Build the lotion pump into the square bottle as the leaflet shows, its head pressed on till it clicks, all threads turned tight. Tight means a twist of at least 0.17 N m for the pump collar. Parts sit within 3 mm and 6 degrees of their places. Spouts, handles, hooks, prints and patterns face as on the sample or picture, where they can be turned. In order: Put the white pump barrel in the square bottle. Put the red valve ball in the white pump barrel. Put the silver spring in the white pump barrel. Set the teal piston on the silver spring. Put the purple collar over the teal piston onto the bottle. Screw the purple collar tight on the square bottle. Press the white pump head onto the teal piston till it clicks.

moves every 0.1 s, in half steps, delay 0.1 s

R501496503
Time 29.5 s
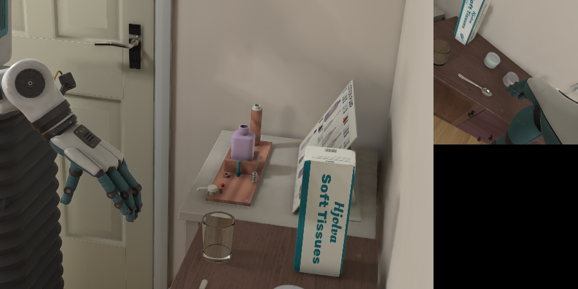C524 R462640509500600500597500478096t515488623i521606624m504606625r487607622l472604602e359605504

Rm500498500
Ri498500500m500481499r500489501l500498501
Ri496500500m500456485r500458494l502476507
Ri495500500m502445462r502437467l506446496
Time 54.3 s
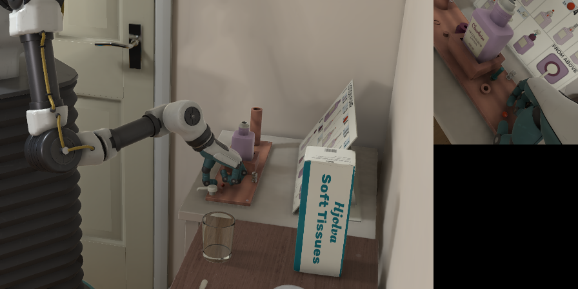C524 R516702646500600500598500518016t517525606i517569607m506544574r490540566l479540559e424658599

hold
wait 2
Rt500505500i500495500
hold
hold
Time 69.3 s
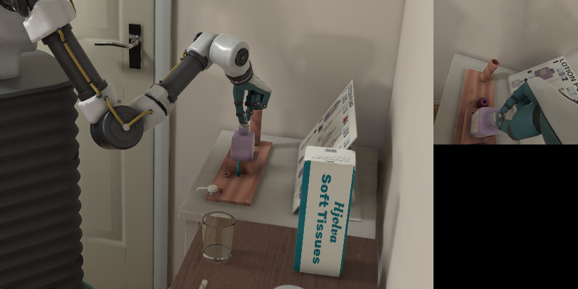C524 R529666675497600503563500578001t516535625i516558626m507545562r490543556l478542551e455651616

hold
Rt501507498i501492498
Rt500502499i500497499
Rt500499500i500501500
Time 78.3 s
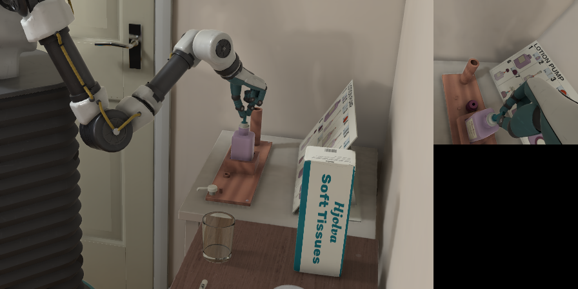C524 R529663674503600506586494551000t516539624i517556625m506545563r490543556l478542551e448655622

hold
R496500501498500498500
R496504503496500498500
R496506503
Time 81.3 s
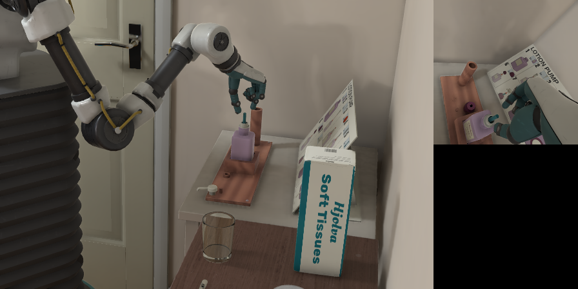C524 R528659674505600504586494551034t515515627i516581628m505548597r490541566l478539560e449655624

Rt501472496i506525496m500552528
Ri506513497m502539508
Rm502519500
hold
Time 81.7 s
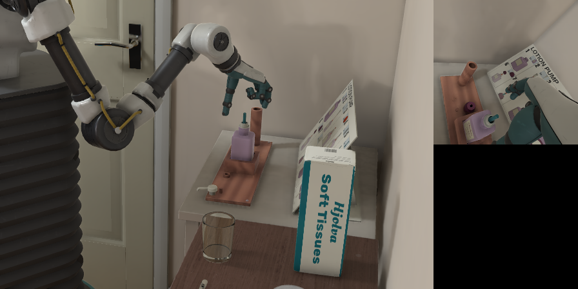C524 R528659674505600504586494551096t515489623i523605624m505601626r490541566l478539560e449655624

hold
hold
R501484510496504500500t500514501i500488501m500491500
R506476521492510499500t499517501i500485501m500488500
R510490533484518498500t499516501i500486500m500488500
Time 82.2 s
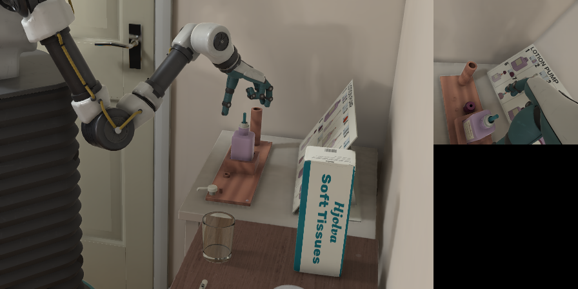C524 R529658675505600504586494551096t516490623i524603625m506604625r490541566l478539560e449655626

R509518541478524497500t500513500i500489500m500488500
R509538545474526497500t500514500i500487500m500488500
R509548543474528495500t500512500i500487500m500488500
R509556541474528495500t500504500i500495500m500488500
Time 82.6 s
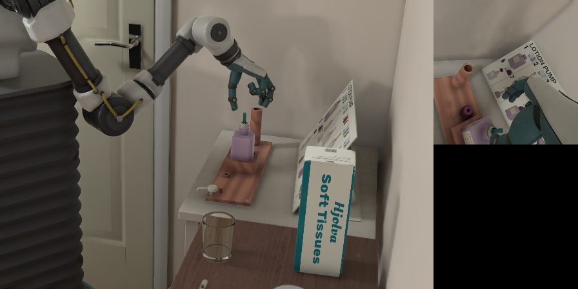C524 R531660682506599490593499538060t515511624i524584625m506588625r490541566l478539560e446654647

R507564539474526495500t500502500i500496500m500495500
R506568531480520496500t500501500m500495500
R504568521486514496500t500503500i500497500m500499500r500500499l501500499
R501562510492508497500t500501500i500499500m500498500r500499500l501500500
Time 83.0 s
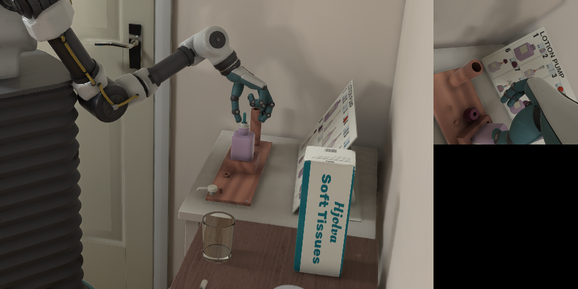C524 R533673689505596473598501521045t515516624i524576625m506578625r490541566l478539560e441650660

R498554504t500505500i500497500m500497500r500500499l500500499
R498546502t500499500i500501500m500499500r500500501l500500501
R498536500t500499500i500501500l500501500
R498522500t500498500
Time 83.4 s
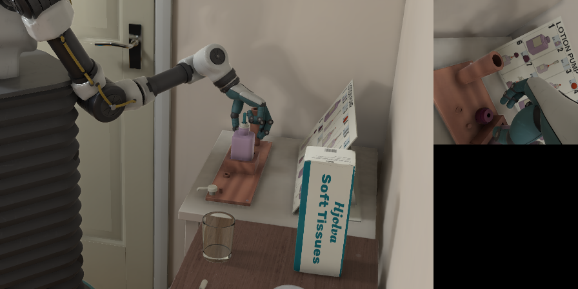C524 R534686690505595469598501517041t515519624i524575625m506575625r490540566l479539560e440651659

hold
hold
Rl500499500
hold
R498504502
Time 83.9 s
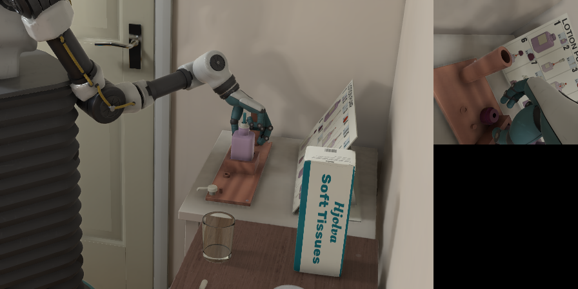C524 R534688690505595469598501517043t515518624i524576625m506575625r490540567l479539560e440651659

R498516502r500500499
R498528502
R498530502
R498526500
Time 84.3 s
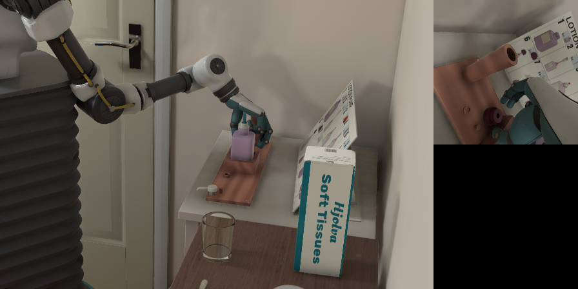C524 R534693690505595469598501517043t515518624i524576625m506575625r490540566l478539559e440652659

R498518500
R498510500
hold
hold
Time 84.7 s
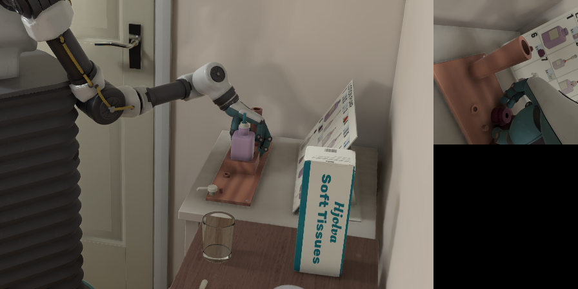C524 R534697690505595469598501517043t515518624i524576625m506575625r490540566l478539559e440652658

hold
Rt500505500i500495500m500495500
hold
Rt500505500i500495500m500495500
Rt500504500i500495500m500495500
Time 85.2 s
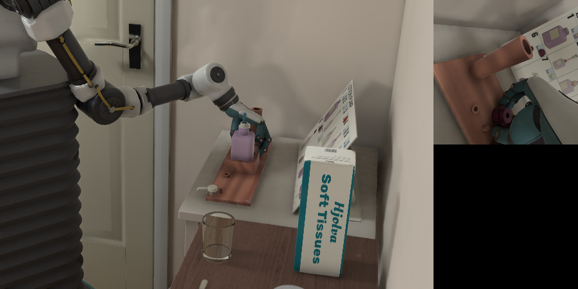C524 R534697690505595469598501517034t515522624i524571625m506571625r490540566l478539559e440652658

Rt500504500i500495500m500495500
Rt500504500i500495500m500495500
Rt500499500i500497500m500498500
Rt500504499m500498499
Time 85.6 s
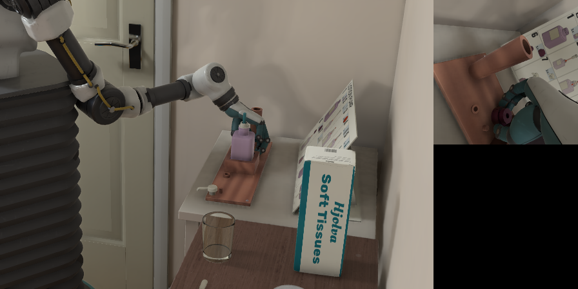C524 R534697690505595469598501517028t515524625i524567626m506567626r490540566l478539559e440652658

Rt501510498i499497499m500497498r500500498l501501498
Rt501514497i499496499m500496498r500500497
R498494500t501512497r500500497l501501497
R498490500t501512497i499494498m500494498r500500497
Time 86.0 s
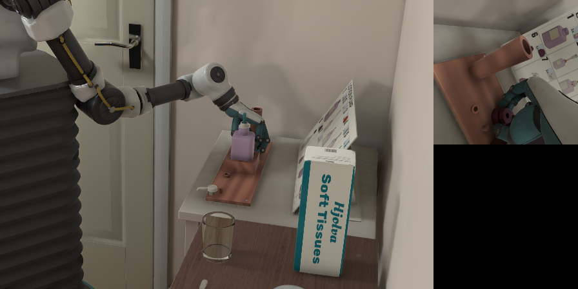C524 R534697690505595469598501517026t515525624i524567626m506567625r490540564l479539558e440652658

R498480502i499493498r500500497l500500498
R498470502t501511498r500500497l500500498
R498448500
R497422496500496500500r500501497l500501498
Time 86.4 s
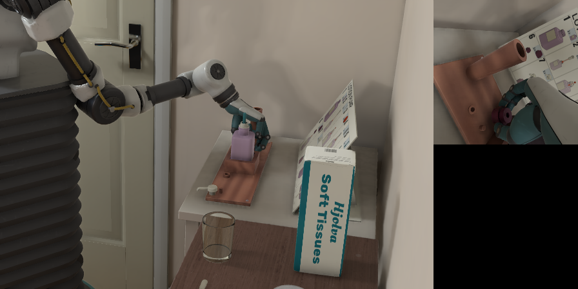C524 R534693690505595469598501517026t515526624i524567625m506566625r490540560l479540555e440652659

R497398492500486500500
R494390487500476500500r500501497l500501498
R494394481500470500500
R493406477500466500500
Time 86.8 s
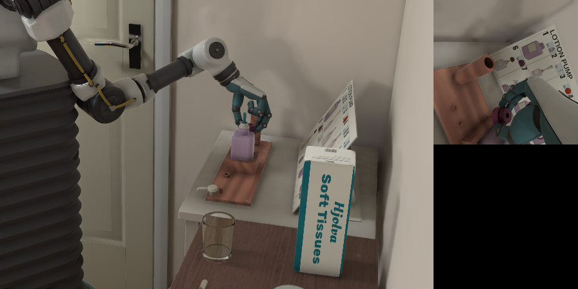C524 R533676689508595470597500526026t515526624i524567625m506566625r490541558l478541553e440651659

R493412475500462500500r499501499l500501498
R493418475500460500500
R492430471500462500500
R491444461500462500500
